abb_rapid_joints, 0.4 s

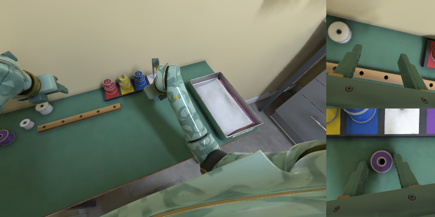R joints 22 -7 -12 107 140 111 141, 530 -124 29, 48 11 -87, 23 -97 0, 45. L joints 51 35 -39 105 71 -111 76, 584 228 119, 50 -1 -87, 0 -100 1, 63. Torso joints 302. Base. Head -20 57. Camera 146 -24 523, 51 -19 -84, -35 -94 0
T_ROB_R: MoveAbsJ [21.8,-7.2,-11.6,106.7,140.1,111.5,141.1], vmax, fine, tool0;
T_ROB_R: g_MoveTo 45.0;
T_ROB_L: MoveAbsJ [51.1,34.7,-39.2,104.7,70.9,-110.9,76.4], vmax, fine, tool0;
T_ROB_L: g_MoveTo 62.8;
Set_torso [301.6];
Set_base [0.0,0.0,0.0];
Set_head [-20.2,57.3];

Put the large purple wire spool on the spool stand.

T_ROB_R: MoveAbsJ [21.7,-8.0,-10.9,105.1,140.8,109.0,141.6], vmax, fine, tool0;
Set_base [0.1,0.2,0.0];
Set_head [-20.3,57.3];
